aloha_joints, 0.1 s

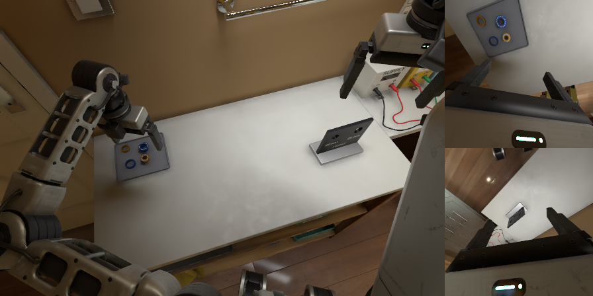R joints 146 1 -123 59 -29 99 -134, 428 -12 386, 0 0 -100, 0 100 0, 110. L joints 104 84 -87 93 -86 106 10, 377 483 181, 2 -3 -100, -1 -100 3, 110. Torso joints 297. Base. Camera 84 174 690, 52 15 -84, 22 -98 -4
[1.815, 1.465, -1.513, 1.629, -1.501, 1.848, 0.170, 1.00, 2.544, 0.010, -2.154, 1.035, -0.502, 1.732, -2.335, 1.00, 0.297, 0.000, 0.000, 0.000]

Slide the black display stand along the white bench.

[1.849, 1.459, -1.554, 1.622, -1.521, 1.863, 0.169, 1.00, 2.544, 0.011, -2.154, 1.037, -0.502, 1.731, -2.334, 1.00, 0.298, 0.000, 0.000, 0.000]
